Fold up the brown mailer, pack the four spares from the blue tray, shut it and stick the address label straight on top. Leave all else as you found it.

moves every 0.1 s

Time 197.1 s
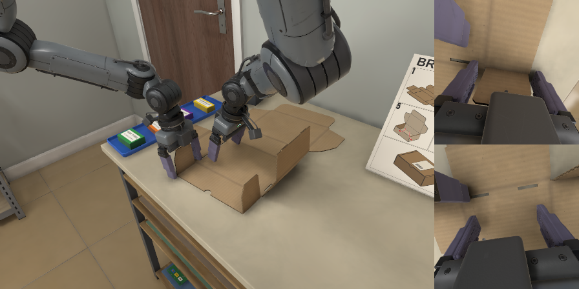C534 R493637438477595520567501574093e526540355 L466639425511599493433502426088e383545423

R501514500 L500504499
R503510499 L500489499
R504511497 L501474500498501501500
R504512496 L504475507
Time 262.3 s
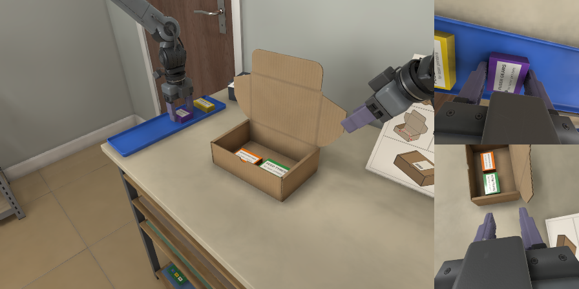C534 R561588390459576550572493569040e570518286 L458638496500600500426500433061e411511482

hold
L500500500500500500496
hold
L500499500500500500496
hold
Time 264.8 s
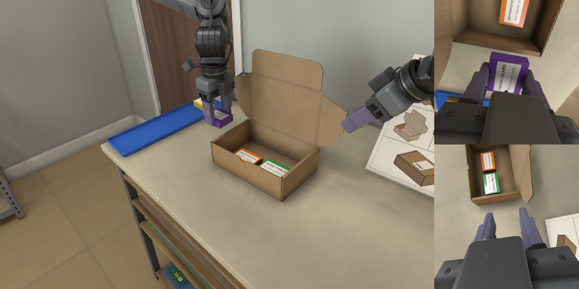C534 R561588390459576550572493569040e570518286 L494613441500600500428500430053e434519478

L546500456e553518476
L546500456e554514473
L545500456e557505473
L544504457e555501470
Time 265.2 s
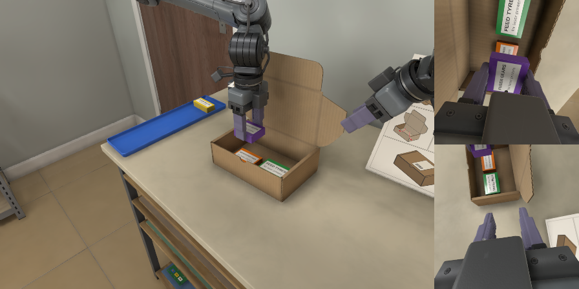C534 R561588389459576550572493569040e570518286 L514613422500600500428500430053e458525466

L541512462e545503466
L526530475
L510545489
L500540499
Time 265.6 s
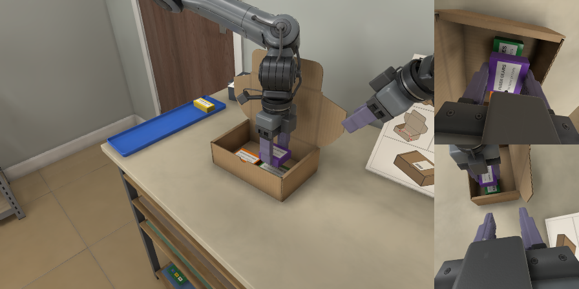C534 R561588389459576550572493569040e570518286 L526623410499600500428499430053e471528452

L499524501500500499513
L500510502
L499503501
hold
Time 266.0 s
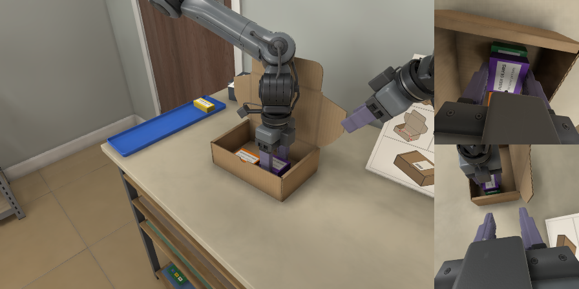C534 R561588390459576550572493569040e570518286 L526632410500600500428500430061e471529450

hold
hold
L500496500
L500475500
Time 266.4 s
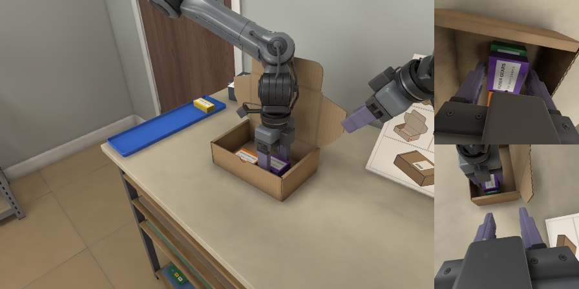C534 R561588390459576550572493569040e570518286 L526631410500600500428500430066e471529450

L498455502500500500496
L487456513
L474469525e478489533
L462484534500500501496e470485538
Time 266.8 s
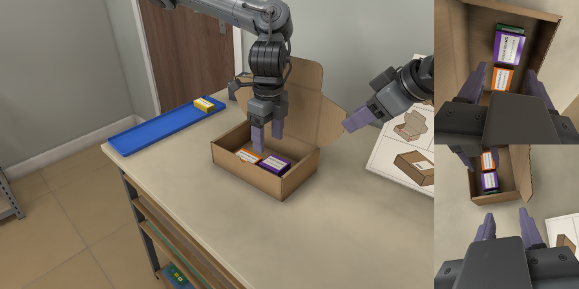C534 R561588389459576550572493569040e570518286 L520614415501600500428500430062e465525461

L457495539e460486536
L456500540500500500496e453488532
L455501539e451487528
L456500540
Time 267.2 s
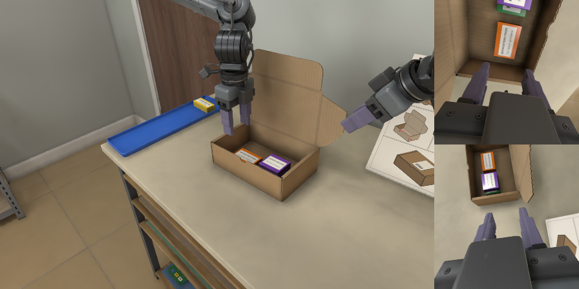C534 R561588389459576550572493569040e570518286 L501613433500600500428500430054e446519476

L457500540
L457500540e447484514
L456501539e449481511
L459502542
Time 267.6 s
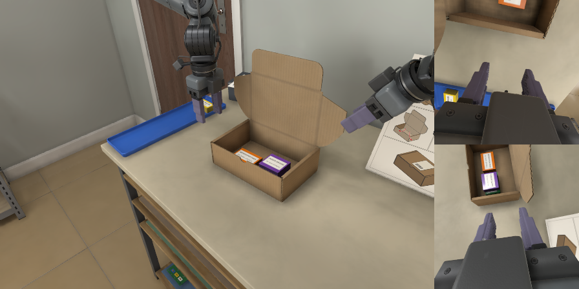C534 R561588390459576550572493569040e570518286 L485613449500600500428500430054e423511484

L464503545
L475505550500501500500
L487509554500502500500
L499511557500503500500
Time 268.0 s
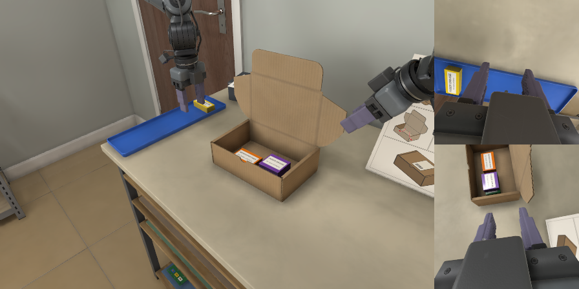C534 R561588390459576550572493569040e570518286 L472616473500600500427500431054e411504486

L505512557500503500500
L508513557500503500500
L508513556500504500500
L508513557501504500500
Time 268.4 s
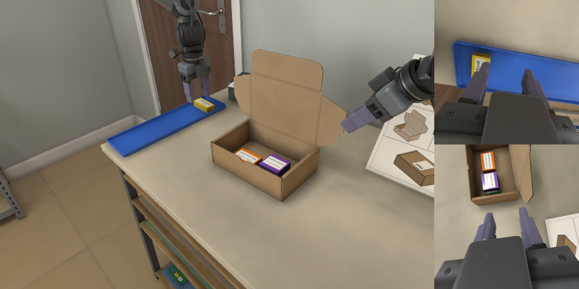C534 R561588390459576550572493569040e570518286 L475621498500600499424500436054e418504487

L507512553501503500500
L504507533
hold
hold
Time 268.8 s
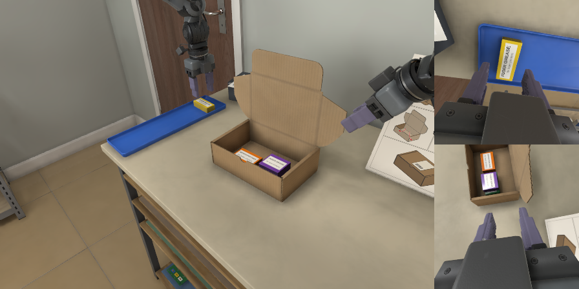C534 R561588390459576550572493569040e570518286 L477624512500600500422500438054e427506487

hold
hold
hold
L500517500
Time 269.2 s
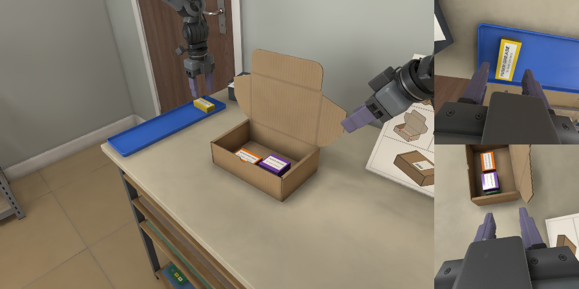C534 R561588390459576550572493569040e570518286 L477625512500600500422500438054e427506487

L500532500500501500500
L500531498
L500522499
L499511501
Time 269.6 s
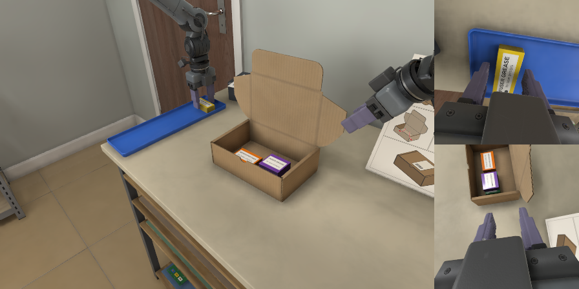C534 R561588389459576550572493569040e570518286 L477637512500600500421500438054e434514482

hold
L500500501
L500500501500500500496
hold
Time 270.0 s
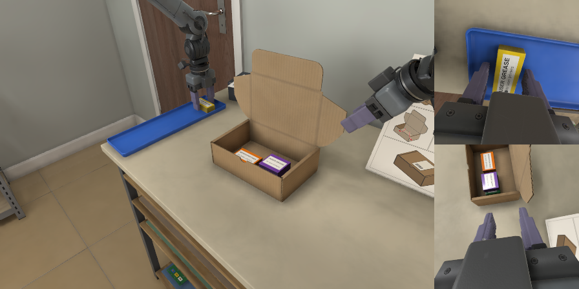C534 R561588390459576550572493569040e570518286 L477637512500600500421500438054e435514482

hold
hold
L500500500500500500496
hold
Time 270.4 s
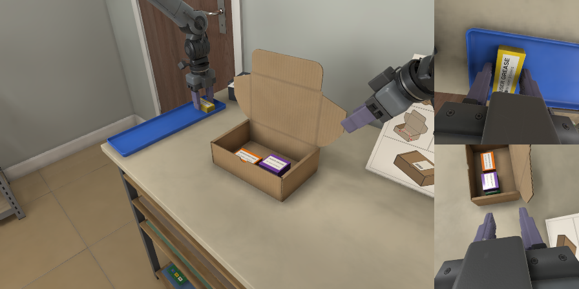C534 R561588390459576550572493569040e570518286 L477637512500600500421500438046e435514482

L500500500500500500496
hold
L500500500500500500496
hold
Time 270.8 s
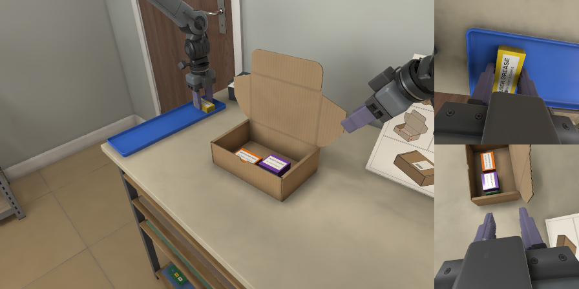C534 R561588390459576550572493569040e570518286 L477637512500600500421500438038e435514482

L500500500500500500496
hold
L500500500500500500496
hold
L500497500500500500496
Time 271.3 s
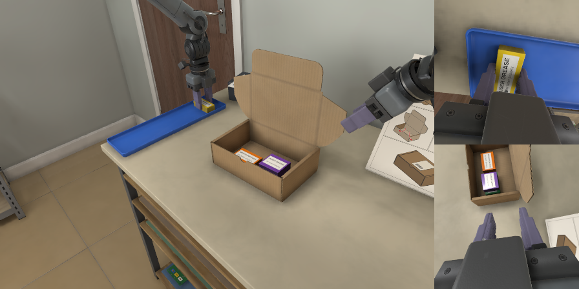C534 R561588390459576550572493569040e570518286 L477637512500600500421500438035e435514482

L500485500e491488508
L500472501e483480513
L500465501
L500467500
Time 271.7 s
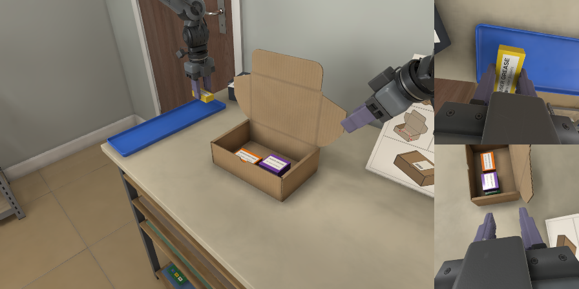C534 R561588390459576550572493569040e570518286 L477625512500600500421500438035e428507486

L500480499
hold
hold
L500500500
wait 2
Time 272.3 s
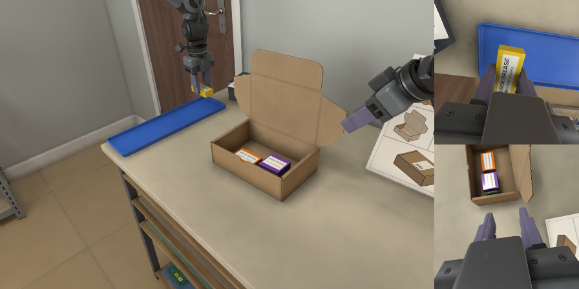C534 R561588390459576550572493569040e570518286 L477622512500600500421500438035e426504488

hold
hold
L500499500
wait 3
L497496476500498500500
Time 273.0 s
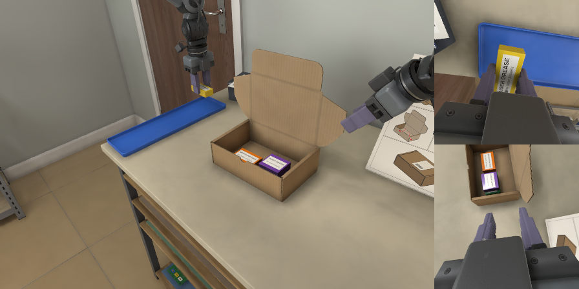C534 R561588390459576550572493569040e570518286 L477622512500600500421500438035e425504488

L494491452500497500500
L491490441500496500500
L492490442500496500500
L493490443500497500500
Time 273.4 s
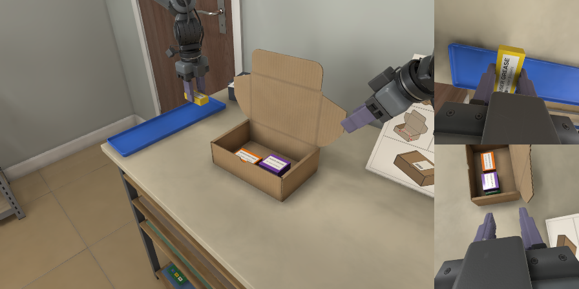C534 R561588390459576550572493569040e570518286 L473617486500600501425501434035e414503487

L495490443499497500500e490499498
L500491443499497500500
L509492445500497500500
L522495449
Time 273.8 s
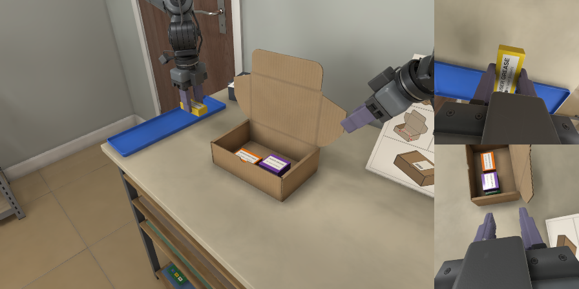C534 R561588390459576550572493569040e570518286 L474613462500600500428501430035e412505486

L534497454
L541499459
L544500461
L544500461e552520486
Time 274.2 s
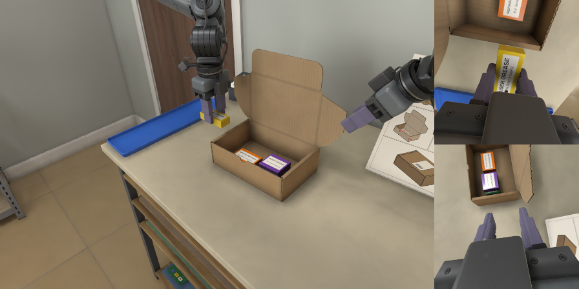C534 R561588390459576550572493569040e570518286 L492613443500600500428500430035e430515481

L544501462500499500500e552517482
L541507464e548517478
L536516468
L522532480
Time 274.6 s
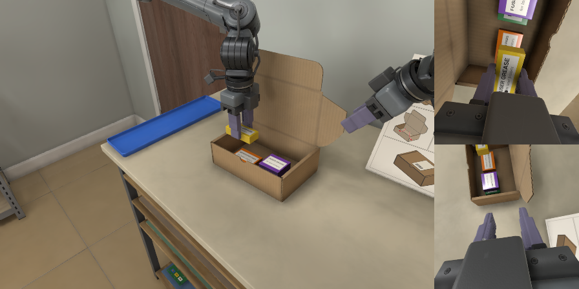C534 R561588389459576550572493569040e570518286 L507617429500600500429500430035e451523471

L507544493
L499537500
L499522501500500499513
L500510501
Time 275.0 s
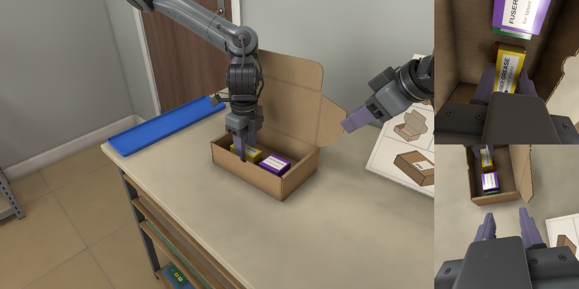C534 R561588390459576550572493569040e570518286 L509632427500600500429500430035e453528465

hold
L499500501
hold
hold
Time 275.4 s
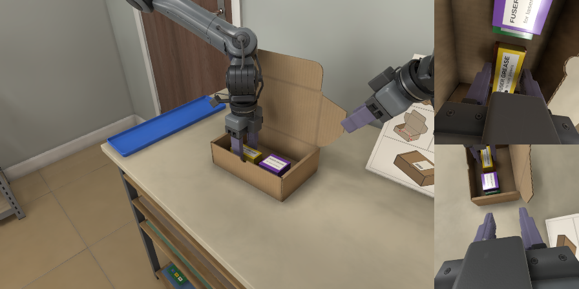C534 R561588390459576550572493569040e570518286 L509632427500600500429500430048e453528465

L500496500
L500476500
L499455502499499500496e496486516
L493449508498493497500
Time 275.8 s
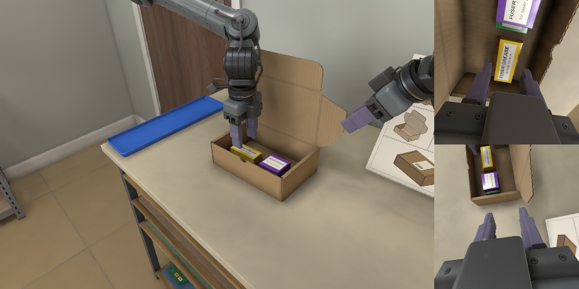C534 R561588389459576550572493569040e570518286 L509619428502600499430500428048e451525469

L484453514497485493500
L474463519495477489500
L469471524493472486496
L468473526492470485500
